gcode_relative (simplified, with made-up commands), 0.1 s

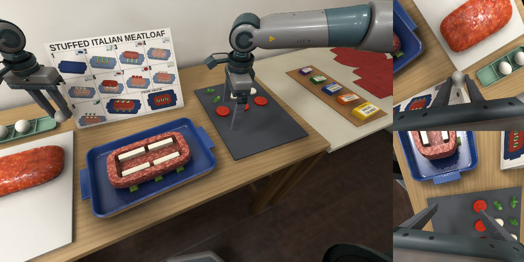R 575 -197 98, 0 0 -100, 100 -7 0, 128. L 653 377 98, 0 1 -100, 16 99 1, 40. Base. Head -9 49. Camera 133 -11 545, 64 -10 -76, -15 -99 0

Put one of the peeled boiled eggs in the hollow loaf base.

T2 G91 G1 X-9.8 Y-21.2 Z0.9 A0.0 B-0.1 C-4.1 S37.6
